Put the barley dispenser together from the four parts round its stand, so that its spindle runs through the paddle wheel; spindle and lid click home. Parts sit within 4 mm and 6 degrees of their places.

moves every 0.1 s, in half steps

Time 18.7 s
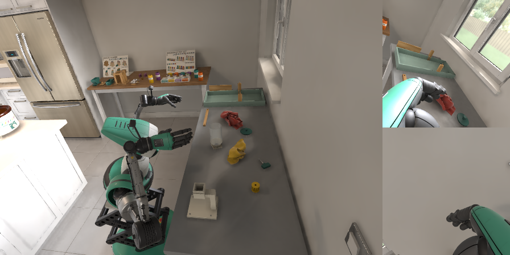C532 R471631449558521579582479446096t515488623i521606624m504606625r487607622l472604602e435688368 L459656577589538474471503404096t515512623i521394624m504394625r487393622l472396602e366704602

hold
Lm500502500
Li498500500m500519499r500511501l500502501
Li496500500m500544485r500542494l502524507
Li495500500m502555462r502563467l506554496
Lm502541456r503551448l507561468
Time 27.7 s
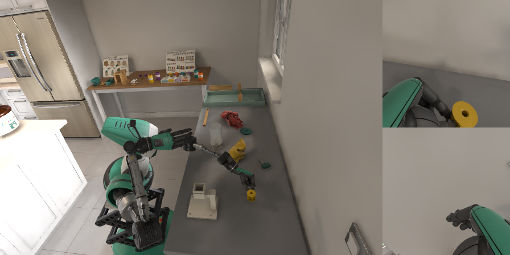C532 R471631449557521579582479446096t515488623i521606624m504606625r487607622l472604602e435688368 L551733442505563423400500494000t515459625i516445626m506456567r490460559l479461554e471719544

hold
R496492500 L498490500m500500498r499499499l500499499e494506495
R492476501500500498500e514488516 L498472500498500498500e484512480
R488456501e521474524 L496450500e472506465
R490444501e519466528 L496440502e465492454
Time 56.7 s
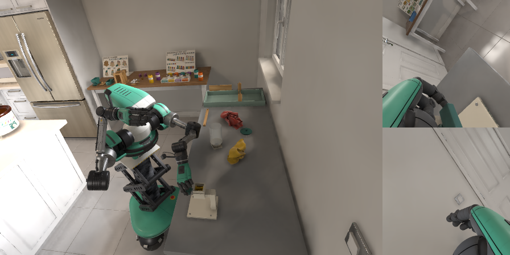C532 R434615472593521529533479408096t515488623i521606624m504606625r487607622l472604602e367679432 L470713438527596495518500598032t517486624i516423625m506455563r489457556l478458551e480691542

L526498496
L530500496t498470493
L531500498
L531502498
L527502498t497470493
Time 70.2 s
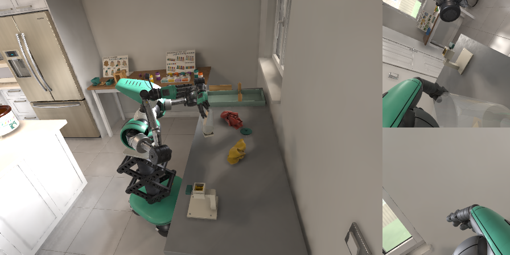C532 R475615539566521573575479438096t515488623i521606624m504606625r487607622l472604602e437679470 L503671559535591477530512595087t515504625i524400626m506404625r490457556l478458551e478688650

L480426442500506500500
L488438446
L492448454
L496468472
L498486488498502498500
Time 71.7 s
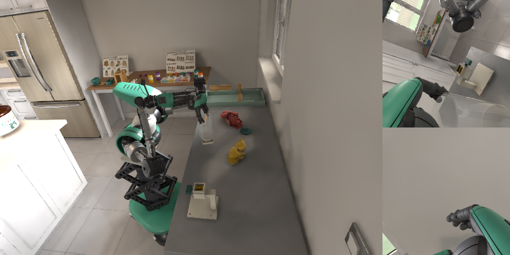C532 R474615510571521567570479432096t515488623i521606624m504606625r487607622l472604602e432679448 L500659516533590473541512591087t515504625i524400626m506404625r490457556l478458551e485676611

B519435465
B519432463
Lt498484502i500506501 B519432463
B518434465
B518439467
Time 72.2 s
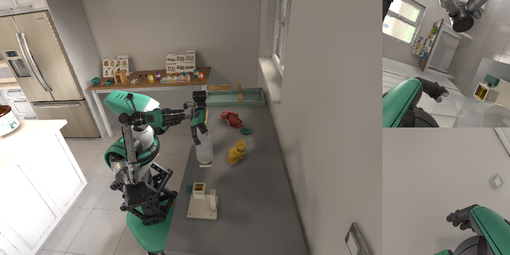C532 R467615463579521558561479424096t515488623i521606624m504606625r487607622l472604602e417679408 L494659467529591470552512585086t514504625i524402626m506404625r490457556l478458551e491676564

B516446471
Lt500484502i500503501m499512500 B514455476
B510465482
B507477487
B503489494
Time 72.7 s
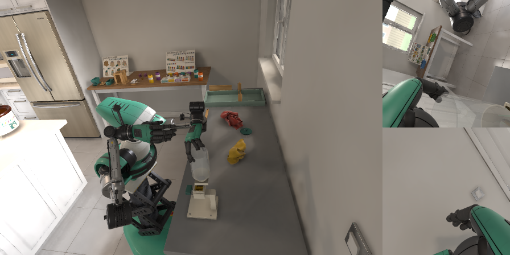C532 R460615438583520553556479420096t515488623i521606624m504606625r487607622l472604602e406679384 L488659439527591468557511581087t514504625i524400626m506404625r490457556l478458551e491676533

hold
hold
hold
hold
hold
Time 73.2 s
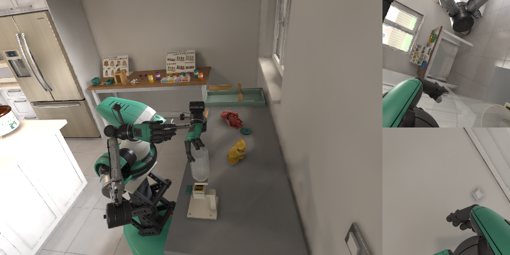C532 R461615439583521552556479420096t515488623i521606624m504606625r487607622l472604602e406679383 L488659440527591467557512581087t514504625i524401626m506404625r490457556l478458551e491676532

hold
hold
L491488490500502500500
L481482478500506500500
L478494475499510498500
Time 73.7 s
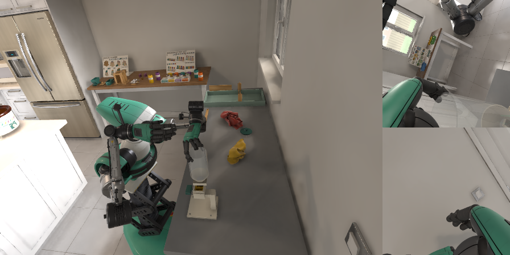C532 R461615439583521552556479420096t515488623i521606624m504606625r487607622l472604602e406679383 L486657438526591467559512580087t515504625i524401626m506404625r490457556l478458551e491674530

L487518485499510498500
L495532495500508500500
L500532500
L501520502500502500500
hold
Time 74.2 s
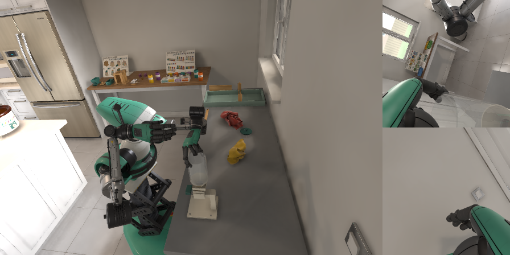C532 R461615439583521552556479420096t515488623i521606624m504606625r487607622l472604602e406679383 L485663436525590466563512577087t515504625i524401626m506404625r490457556l478458551e491679529

hold
hold
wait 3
L498498499
hold
hold
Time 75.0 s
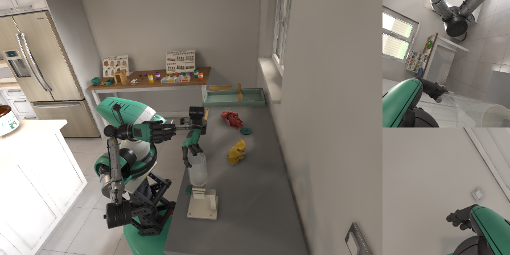C532 R461615439583521552556479420096t515488623i521606624m504606625r487607622l472604602e406679383 L485663436525590466563512577087t515504625i524401626m506404625r490457556l478458551e491679529

hold
L496502499500498500500t501484502
L492506500
L494510500500498500500
L496512501
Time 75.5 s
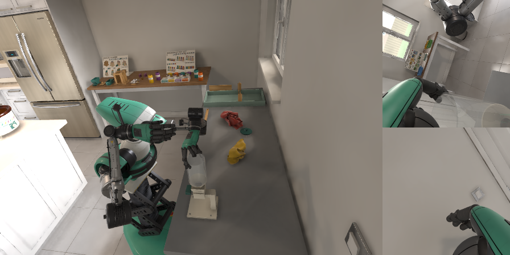C532 R461615439583521552556479420096t515488623i521606624m504606625r487607622l472604602e406679383 L484665436526590466562512577087t516504625i524401626m506404626r490457556l478458551e491680530

L498514501
L500514500
L500512500
L500512500
L498510501
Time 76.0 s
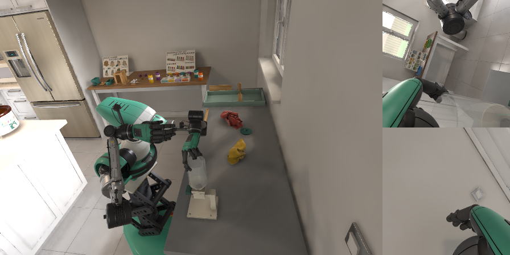C532 R461615439583521552556479420096t515488623i521606624m504606625r487607622l472604602e406679383 L484669436525591466562512577087t516504625i524401626m506404626r490457556l478458551e491682531

L499508502t499484502m500511500
hold
L500504500
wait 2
L502504499t500489502i500504501m500509500
L502502499500500500500t500496500i500501500m500503500
Lt500501500i500499500m500499500
L502498499t500501500m500499500
L500486500t500502500i500498500m500498500
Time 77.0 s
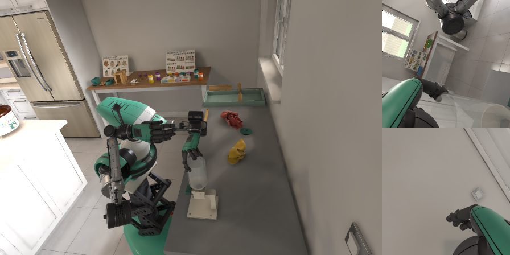C532 R461615439583521552556479420096t515488623i521606624m504606625r487607622l472604602e406679383 L484669436525590466562512578091t514506624i524398626m506402625r490457556l478458551e491683531

L500472500t500501500i500499500m500498500
L498456501t500503499m500494500r500501501l500501501
L498446501t501504499i500497499m500493500r500501502l500500503
L498442501t501504499i500497499r500502506l500501504
L500450500r500501504l501503504
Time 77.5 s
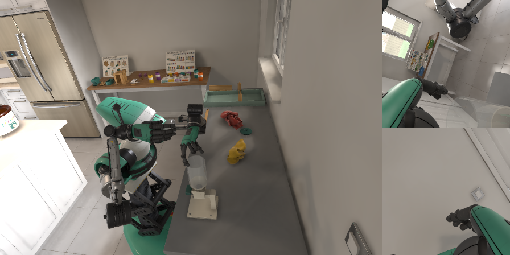C532 R461615439583521552556479420096t515488623i521606624m504606625r487607622l472604602e406679383 L484658436525590466562512577096t515511623i524396625m506395626r490458558l478459554e490675528

L500470500m501499500r500501507l501502505
Li500499500r500501505
Lr500501503
Lr500500502l500500502
hold
R501508489 L508494514500498500500t500495502i500506501m500506500
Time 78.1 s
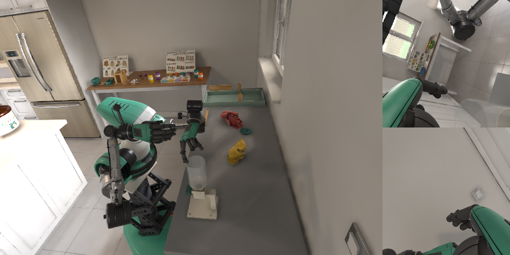C532 R461615439583521552556479420096t515488623i521606624m504606625r487607622l472604602e406679383 L484655436526590466562512578096t515512623i524396625m507394626r490460566l478461560e489673527

R507522467500502500500 L521484538500492500500t500489502i500511501m500511500
R512540447500506500500 L536474563501486502500t500489501i500510500m500511500e511488549
R517558433500508500500 L547468578501480502500t500489500m500511500e512484559
R518570429500510500500 L553476587502476501500t500491500i500506499m500512500
R516576425500510500500 L553492593502474501500t500490500i500510500m500512500
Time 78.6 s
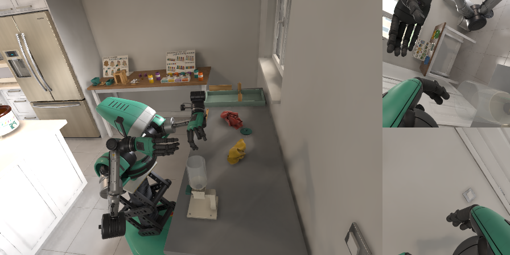C532 R464626426585520548552479417096t515488623i521606624m504606625r487607622l472604602e396694380 L493649451529591470551512585072t515496625i524409626m507410626r490459566l478461560e492671538

R517578427500510500500 L555510595502474501500t500489500i500511500m500512500
R519580426500510500500 L555528593502474501500t500491500i500509500m500505500
R519580428501512502500 L554540591502474501500t500498500m500504500
R519580428501512502500 L551548587504474501500t500498500
R519580428500512500500 L549552586504474501500t500500499i500501500
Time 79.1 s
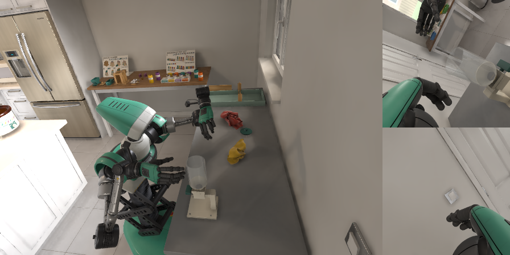C532 R469646407589521541545479413096t515488623i521606624m504606625r487607622l472604602e381716383 L507656474534591478531511595050t515486625i524422626m506421626r490459566l478461560e493679558

R519582428500510500500 L548558582503474503500t500493499i500504499m500504499r500500498l501500498
R518584431500510500500 L547562580503474503500t500499500i500501500m500501500r500501500l501500500
R519584434501512502500 L547564580502474501500e474534584
R522588438501512502500 L547562580504474501500t500502500i500498500r500500501l500500501e467528584
R522590446500510500500 L548560582502474501500m500499500
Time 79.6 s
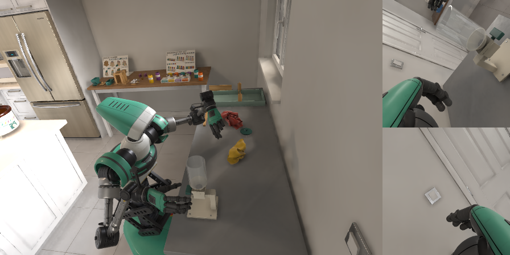C532 R474667390592521533537479409096t515488623i521606624m504606625r487607622l472604602e372733394 L519672495537592488508509599046t515484625i524423626m506423626r490460566l479461560e488689579

R524598458500510500500 L548556582502474501500
R527602472500512500500 L548556584502474501500
R530604490500512500500 L549552586502474501500
R531604508500510500500 L551552586502472501500
R530602519500510500500 L551548587502472501500
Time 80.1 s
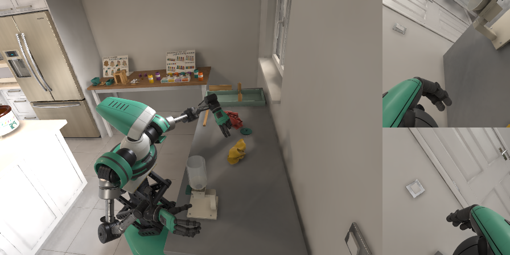C532 R480692384595521524529479407096t515488623i521606624m504606625r487607622l472604602e367746410 L532686517537593498485508599047t515484624i524422625m506422625r490460566l479461560e476693597

R528600519500510500500 L551548587504474501500
R528596513502510499500e498532569 L551544587504474501500
R526588503502508501500e499524556 L551544587502474501500
R521578492500508500500e502516543 L554540589502474499500
R519566484e502512531 L554540591502474499500
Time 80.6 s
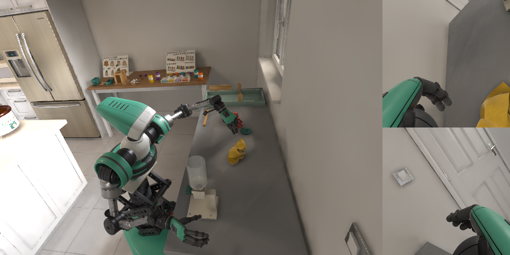C532 R487715385596520517521479405096t515488623i521606624m504606625r487607622l472604602e367753426 L545698540535593508463506593047t515484624i524422625m506422625r490460566l479461560e464689608

R512550484500504500500e502506516 L552538591502474501500
Re502502506 L552538591502474501500
R501506498 L554536591502474501500
L554536591502474499500
L554538591502474499500
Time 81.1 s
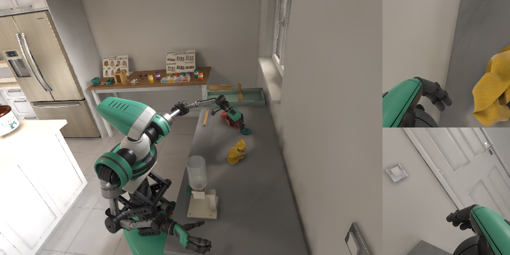C532 R489722383597520515520479404096t515488623i521606624m504606625r487607622l472604602e367754428 L559707563530594517443504582047t515484624i524422625m506422625r490460566l479461560e460685611

L554538591502474501500
L554540589502474501500
L551542587504474501500
L550544584504474499500e520520484
L546544576502476499500e522520481
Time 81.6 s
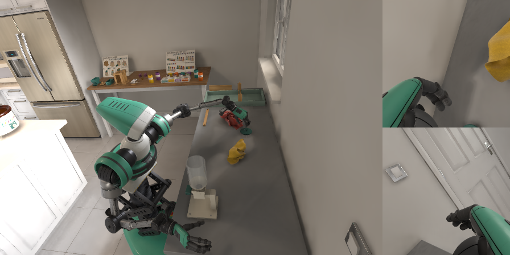C532 R489722383597520515520479404096t515488623i521606624m504606625r487607622l472604602e367754428 L572718586524594525426501567047t515484624i524422625m506422625r490460566l479461560e464690609

L542544567502478499500e522518481
L534544557502480501500
L528544542502484499500
L520542528502490499500
L511536516502494499500
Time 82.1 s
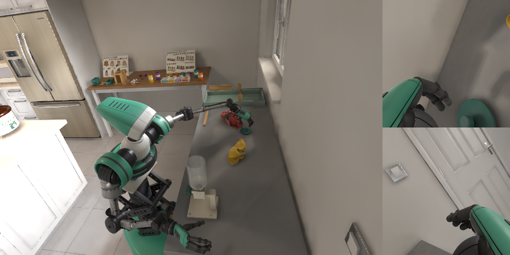C532 R489722383597521515520479404096t515488623i521606624m504606625r487607622l472604602e367754428 L580729599520594529417500555047t515484624i524422625m506422625r490460566l479461560e468695604

L504518507
hold
hold
hold
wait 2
L499518498t500495500i500505500m500505500
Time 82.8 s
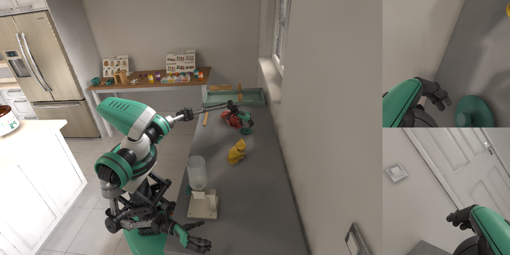C532 R489722383597521515520479404096t515488623i521606624m504606625r487607622l472604602e367754428 L580732600519593530416500554047t515484624i524422625m506422625r490460566l479461560e469695604

L501536496
L501544496500502500500t500499500i500500501m500501500
L501536498t500494499i500502500m500503499r500500499l500500499
L500520500t500499500i500501500m500501500r499500500
Lt500497500i500503500m500503500r500500499
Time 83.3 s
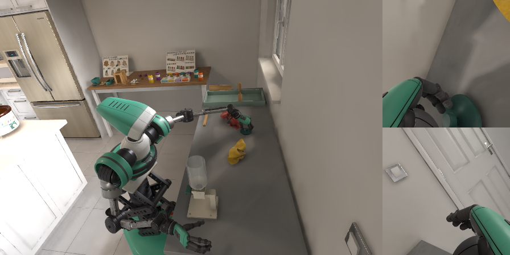C532 R489722383597521515520479404096t515488623i521606624m504606625r487607622l472604602e367754428 L580740600520593530416500555036t515478624i524427625m506428625r490460566l479461559e468698604

Lt500501500i500501500m500499500r500500501
Lt500501500m500499500l500500501
hold
Lt500496500i500505500m500505500
Lm500505500r500500499
Li500505500m500505500
Lt500497500i500506500m500505500
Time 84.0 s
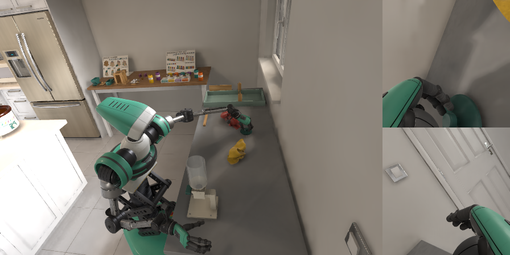C532 R489722383597520515520479404096t515488623i521606624m504606625r487607622l472604602e367754428 L580740600520593530416500555028t515475624i524432626m506432625r490460566l478461560e468698604

Lt500497500i500505500m500505500
Lt500497500i500506500m500505500
Lt500497500i500506500m500505500
Lt500501500i500501499m500505500
Lm500505500
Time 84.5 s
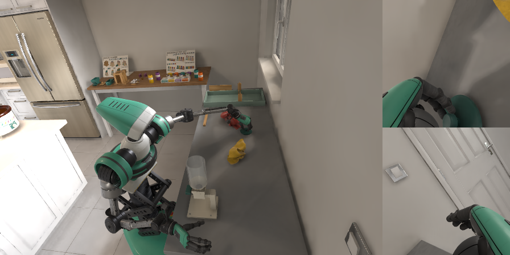C532 R489722383597520515520479404096t515488623i521606624m504606625r487607622l472604602e367754428 L580740600520593530416500555021t515474624i524438626m506439626r490460566l478461560e468698604

Lt500493499i499505499m500502499l500500499
Lt501485497i499508499m500503498r500500497l501500497
Lt501488498i499506499m500502498
L500492500t501488497i499506498m499504498r500500497l501499497
L500478500t501488497i499507498r500500497l501499497
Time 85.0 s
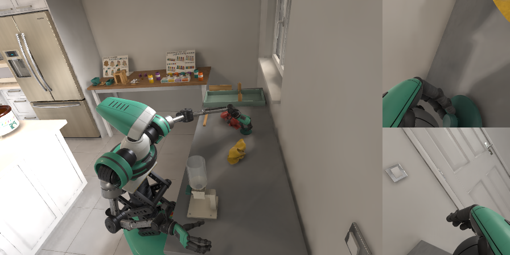C532 R489722383597520515520479404096t515488623i521606624m504606625r487607622l472604602e367754428 L580740600520593530416500555019t515473624i524439626m506439625r490460563l479461557e468697604

L500460500r500500497
L498446501m500505498r500500497l500500498
L498452501r500500497l500500498
hold
Lr500499498l500499498
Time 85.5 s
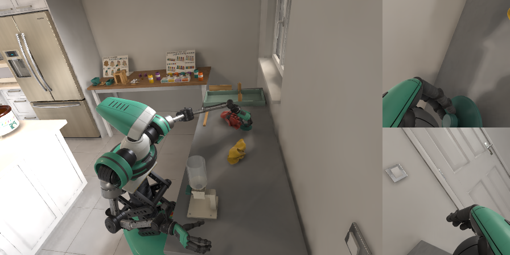C532 R489722383597520515520479404096t515488623i521606624m504606625r487607622l472604602e367754428 L580730600520593530416500555018t515473624i524440626m506439625r491460559l479460553e469695603

L500500500
hold
L497494497t502488497i498508497r499499499l500499499
L490476480500504500500
L482456459500508500500
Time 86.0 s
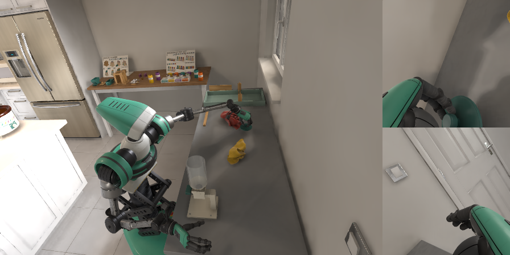C532 R489722383597521515520479404096t515488623i521606624m504606625r487607622l472604602e367754428 L580729598520593530417500556018t515473624i524440626m506439625r490459557l478458551e469695604

L474442437500516500500m500504498r500499499
L468438422498520501500
L463440413498524501500t502487497r500498499
L462440409498524501500t502485496i498509497m500505498
L461442405499526502500t502484495i498510496m500506497
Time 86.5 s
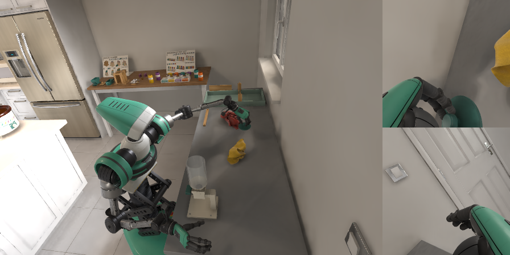C532 R489722383597520515520479404096t515488623i521606624m504606625r487607622l472604602e367754428 L572714579525593526427500569018t515473624i524440626m506439625r490457556l478458551e467692606

L461444405499526502500t502483495
L463446404499526502500e517498485
L462446407498524501500
L461446405498524501500
L461446405499524502500
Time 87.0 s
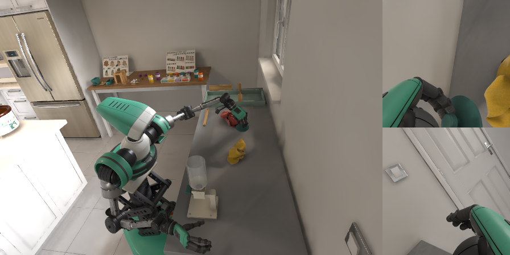C532 R489722383597520515520479404096t515488623i521606624m504606625r487607622l472604602e367754428 L563701555529594519444501583018t515472624i524440625m507440625r490457556l478458551e471692602

L461446405499524502500
L460448407498526501500
L458448408500526500500
L457448406500524500500
L459448405499524502500
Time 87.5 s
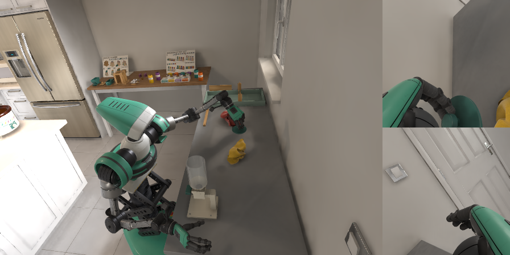C532 R489722383597520515520479404096t515488623i521606624m504606625r487607622l472604602e367754428 L552687531532594512463500593018t515472624i524440625m507440625r490457556l478458551e480692591

L457450406499524502500
L455450407499526502500
L455450407498524501500
L453450407498524501500e527476439
L451452408498524501500e523470440
